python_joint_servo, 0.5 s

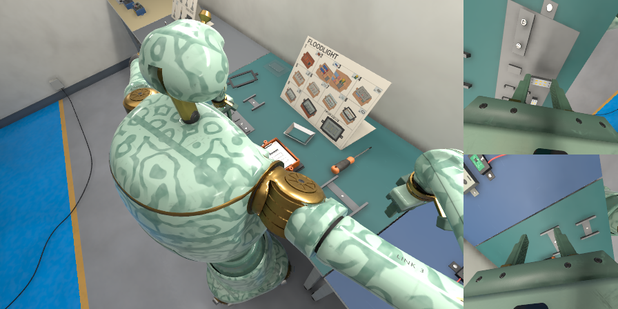R joints 60 99 -63 130 117 -95 3, 307 -428 190, 0 0 -100, -84 54 0, 52. L joints 86 65 -112 118 90 -76 -20, 375 310 44, 1 0 -100, -98 18 -1, 39. Torso joints 345. Base. Camera -97 -331 855, 34 49 -81, 65 -74 -18
right.servo_j([1.055, 1.730, -1.097, 2.260, 2.050, -1.663, 0.055])
right.gripper.move(0.052)
left.servo_j([1.503, 1.130, -1.961, 2.051, 1.575, -1.322, -0.356])
left.gripper.move(0.039)
torso.move(0.345)
base.move(0.000, 0.000, 0.000)

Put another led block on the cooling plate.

right.servo_j([1.054, 1.730, -1.098, 2.261, 2.049, -1.662, 0.056])
left.servo_j([1.647, 0.990, -1.949, 2.199, 1.723, -1.486, -0.091])
left.gripper.move(0.029)
